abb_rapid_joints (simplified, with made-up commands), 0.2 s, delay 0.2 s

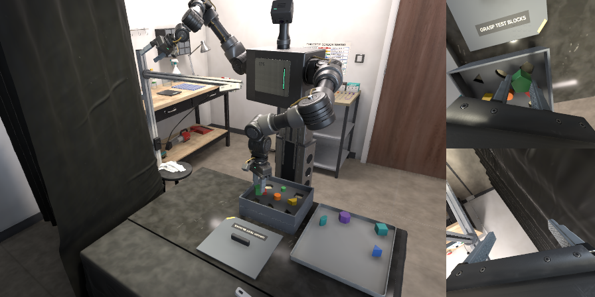R joints 161 32 -147 121 -81 -12 -130, 528 -472 656, 60 -62 -50, 80 44 41, 110. L joints 83 29 -112 108 -67 -14 -25, 446 209 149, 0 0 -100, -20 -98 0, 37. Torso joints 858. Base. Camera 1201 874 815, -58 -69 -43, -75 66 -4
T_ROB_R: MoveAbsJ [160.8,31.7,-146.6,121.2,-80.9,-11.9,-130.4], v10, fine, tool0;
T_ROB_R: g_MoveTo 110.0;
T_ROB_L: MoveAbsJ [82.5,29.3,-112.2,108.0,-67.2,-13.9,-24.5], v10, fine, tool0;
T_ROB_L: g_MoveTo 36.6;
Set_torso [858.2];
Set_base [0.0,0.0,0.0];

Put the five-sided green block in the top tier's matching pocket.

T_ROB_R: MoveAbsJ [160.8,31.9,-146.7,121.2,-80.8,-12.0,-130.5], v20, fine, tool0;
T_ROB_L: MoveAbsJ [78.2,25.8,-112.8,102.4,-64.4,-16.1,-27.5], v150, fine, tool0;
T_ROB_L: g_MoveTo 26.9;
Set_base [0.0,0.1,0.0];
